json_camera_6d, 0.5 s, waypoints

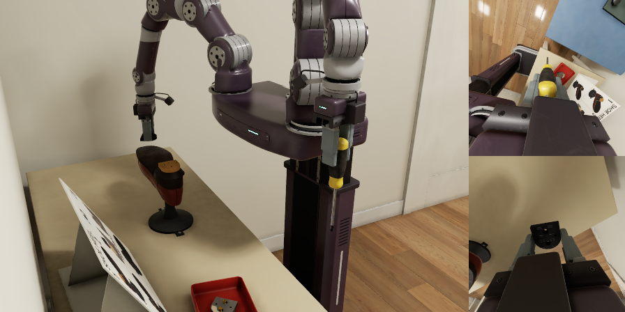R -314 -80 1793, 1 92 40, -1 -40 92, 53. L 196 0 937, 1 92 40, -76 26 -59, 29. Base. Camera 795, -1 -92 -40
{"right": {"position": [-0.314, -0.080, 1.793], "rotation": [-1.000, 0.013, -0.002, -0.007, -0.402, 0.916], "gripper": 0.053}, "left": {"position": [0.196, 0.000, 0.937], "rotation": [0.644, 0.298, -0.705, -0.765, 0.263, -0.588], "gripper": 0.029}, "base": [0.000, 0.000, 0.000]}

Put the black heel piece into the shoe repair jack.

{"right": {"position": [-0.301, -0.089, 1.676], "rotation": [-0.621, -0.300, 0.724, 0.784, -0.262, 0.563], "gripper": 0.044}, "left": {"position": [0.195, -0.001, 0.937], "rotation": [0.644, 0.300, -0.704, -0.765, 0.262, -0.588], "gripper": 0.000}, "base": [0.000, 0.000, 0.000]}
